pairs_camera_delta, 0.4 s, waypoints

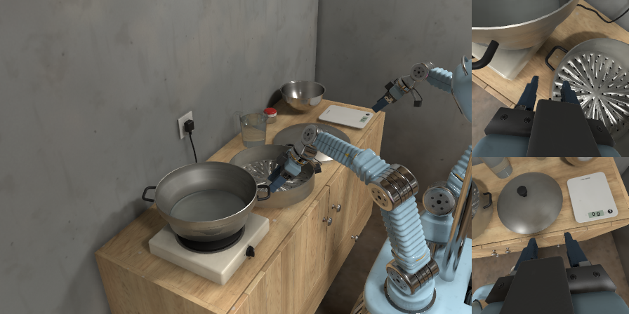R 576 -209 1838, -51 49 71, 54 -46 70, 56. L 123 88 1537, -58 66 48, 10 -53 84, 47. Camera 1735, -5 -85 -53

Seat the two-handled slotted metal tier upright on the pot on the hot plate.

R: position x=+0 y=+0 z=+0 | L: position x=-11 y=+29 z=+31 rotation rx=+0.2 ry=-0.1 rz=-0.2 grip=-11
